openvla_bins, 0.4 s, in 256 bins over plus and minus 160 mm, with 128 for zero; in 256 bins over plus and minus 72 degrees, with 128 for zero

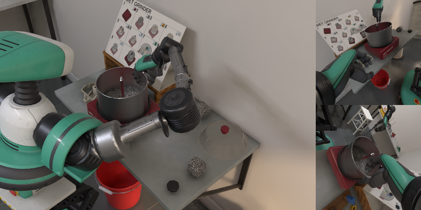R -47 -92 1308, 5 60 80, -96 -20 21, 22, tips 15 28 124, 24 66 126, 7 66 125, -10 40 66, -22 39 60. L -489 -113 1412, 30 87 38, -93 35 -8, 22, tips 15 -28 124, 24 -65 125, 7 -65 126, -10 -40 66, -21 -39 59. Base. Camera 1050, 0 -75 -67

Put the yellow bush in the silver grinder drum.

137 129 122 126 132 130 59 128 128 128 128 128 128 128 128 128 128 128 128 128 128 128 128 128 128 128 128 128 59 128 128 128 128 128 128 128 128 128 128 128 128 128 128 128 128 128 128
